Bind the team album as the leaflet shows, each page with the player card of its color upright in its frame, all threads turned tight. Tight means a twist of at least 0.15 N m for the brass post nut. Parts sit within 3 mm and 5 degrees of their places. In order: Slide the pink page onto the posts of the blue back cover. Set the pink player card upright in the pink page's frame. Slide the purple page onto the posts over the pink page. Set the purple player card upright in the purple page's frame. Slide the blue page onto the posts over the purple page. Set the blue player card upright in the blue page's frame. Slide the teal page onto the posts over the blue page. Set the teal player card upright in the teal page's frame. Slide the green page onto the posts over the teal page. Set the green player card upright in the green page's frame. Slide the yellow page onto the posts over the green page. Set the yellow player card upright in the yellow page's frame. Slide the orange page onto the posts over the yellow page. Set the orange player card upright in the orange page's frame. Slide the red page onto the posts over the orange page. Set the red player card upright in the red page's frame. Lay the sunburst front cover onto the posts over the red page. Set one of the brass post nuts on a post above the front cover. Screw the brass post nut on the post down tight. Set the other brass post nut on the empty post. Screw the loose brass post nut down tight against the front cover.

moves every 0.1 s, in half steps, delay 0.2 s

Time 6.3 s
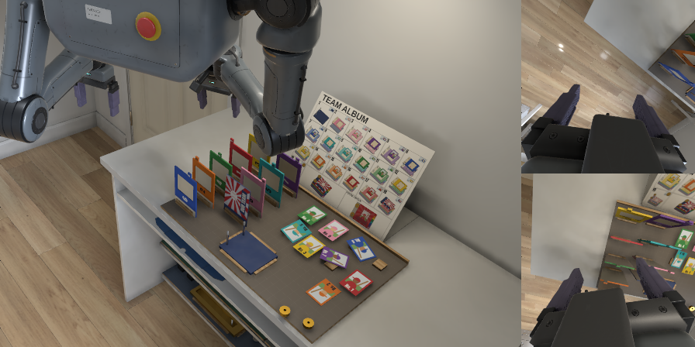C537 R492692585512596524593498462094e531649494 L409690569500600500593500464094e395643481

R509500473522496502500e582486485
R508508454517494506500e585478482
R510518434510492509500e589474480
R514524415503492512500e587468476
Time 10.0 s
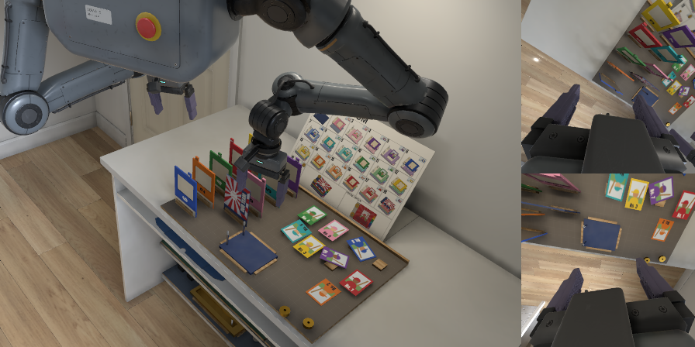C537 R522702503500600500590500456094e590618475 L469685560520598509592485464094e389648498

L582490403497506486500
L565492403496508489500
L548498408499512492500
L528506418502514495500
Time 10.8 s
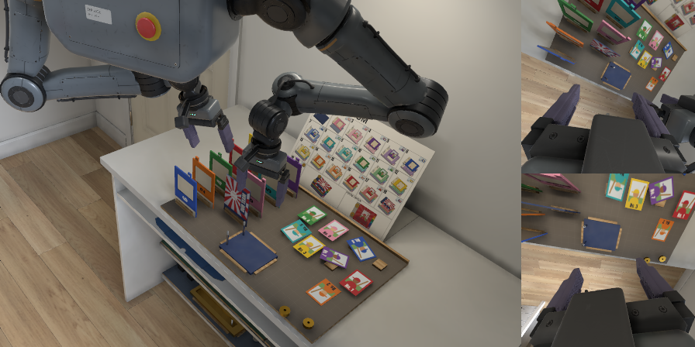C537 R522702503500600500590500456094e590618475 L490686523531595506584476451094e384649526

L449542469506510509500e483480571
L441544476504508511500e482478563
L433544483504504511500
L431542488504502511500
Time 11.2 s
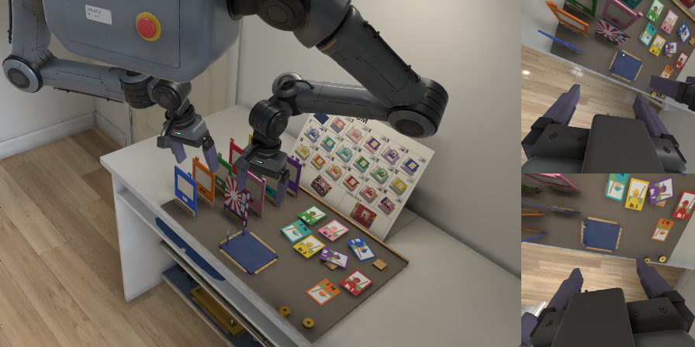C537 R522702503500600500590500456094e590618475 L479695515525596508582483445094e380644542

L432538497504502511500
L434534500503502512500
L437530503503500512500
L444526505504498509500
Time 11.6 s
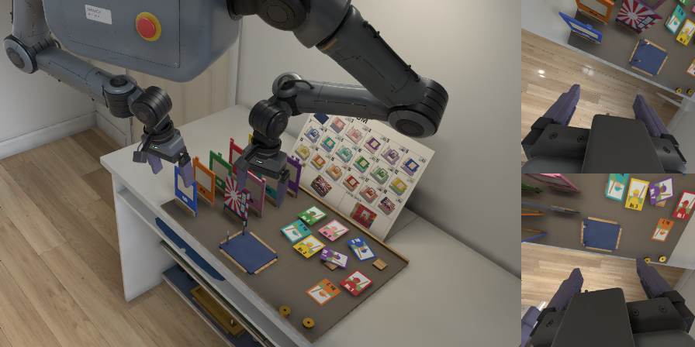C537 R522702503500600500590500456094e590618475 L464703514517598511582492443094e376639552

L454520508503498507500
L462516506502500506500
L469512504502500506500
L481506505
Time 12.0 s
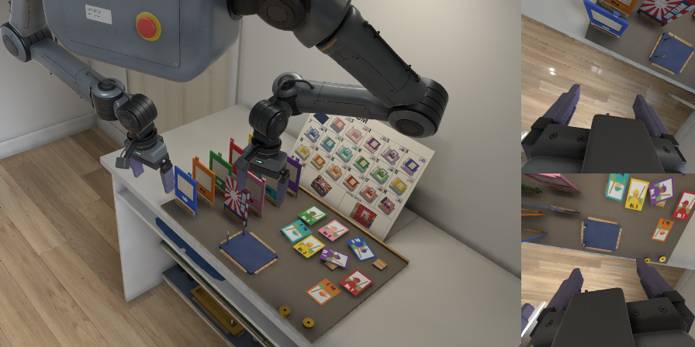C537 R522703503500600500590500456094e590618475 L454708515511598514583498444094e374635558

L492502501
hold
hold
L500502500
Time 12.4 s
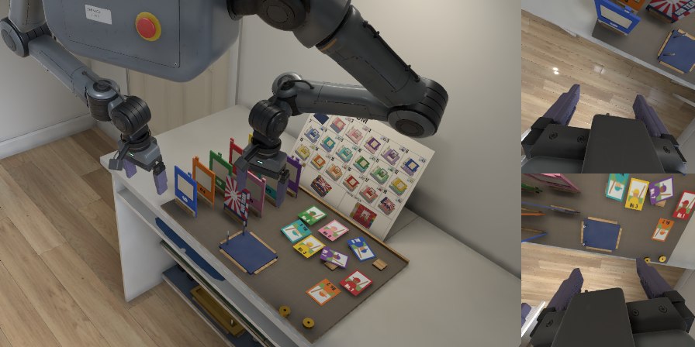C537 R522703503500600500590500456094e590618475 L451709516510598514583500444094e374634559

R500512500e501512502 L500512500e500512500
R500528500e501530502 L500528500e500530500
R500542500e500542500 L500542500e501542497
R500546500e499542498 L499546498e501544497
R500544500e499542498 L499544498e503540501
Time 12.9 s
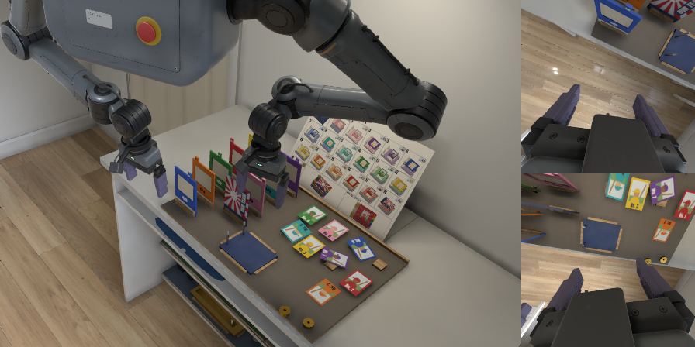C537 R522707503500600500590500456094e590624475 L451714516510598514583500444094e374639559

R500534500e501540502 L501534502e501538504
R500518500e501524502 L501518502e498524501
hold
hold
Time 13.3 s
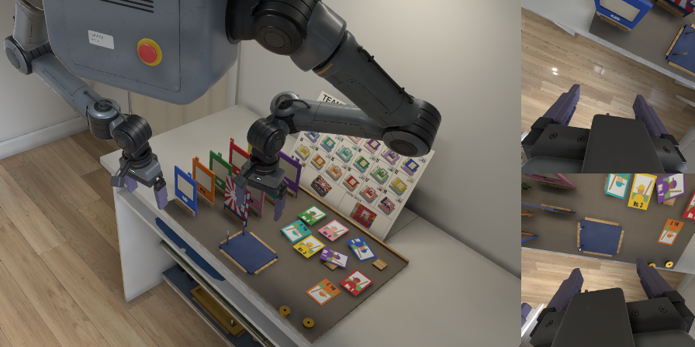C537 R522716503500600500590500456094e590632475 L451722516510598514583500444094e374647559

hold
hold
R500502511500492500460
R501502523502482499460
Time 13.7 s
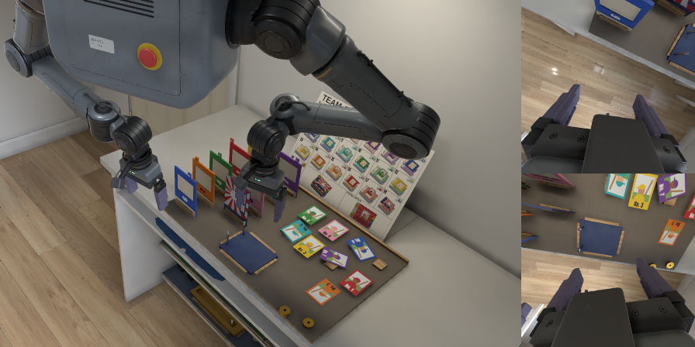C537 R522716503500600500590500456094e590632475 L451722516510598514583500444094e374647559

R503504546504466500460
R504506565505450502460
R505506584507438502460
R504506593507432502467
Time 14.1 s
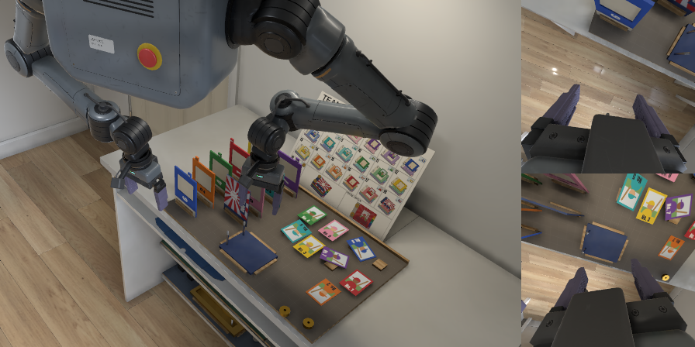C537 R522717512499600503598501480062e590632480 L451722516510598514583500444094e374647559

R503508595507428502500 L500500500
R503508595509428501500
R504506591509430501500e496488551
R501508584507436502500
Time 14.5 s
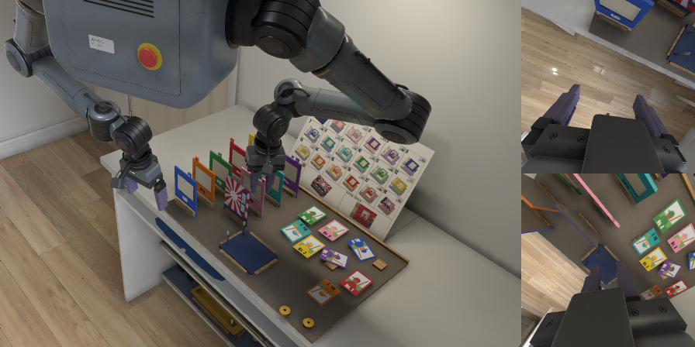C537 R523718533495600507594502533029e589631490 L451722516510598514583500444094e374647559

R497516570510450505500
R493528552514466507500
R490542534516480513500
R485550523519492516500
